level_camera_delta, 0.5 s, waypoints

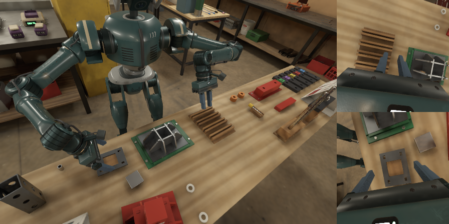R -180 585 310, 43 87 23, 47 0 -88, 110. L 227 494 537, 26 88 -40, -84 0 -54, 28. Base. Camera 651, 7 72 69, 99 -10 0

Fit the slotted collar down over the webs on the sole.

R507546501500501500500 L500500500500500500500
